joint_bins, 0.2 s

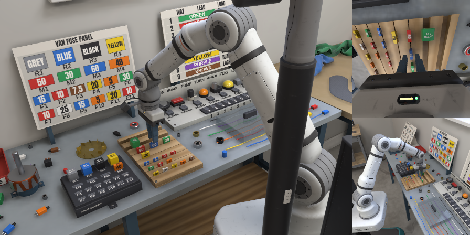R joints -38 30 99 0 51 108, 488 331 63, -1 0 -100, 94 34 -1, 21. Torso joints 447. Camera -521 417 725, 85 -14 -50, -20 -98 -5

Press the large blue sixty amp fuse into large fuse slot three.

128 129 128 128 126 128 48 128
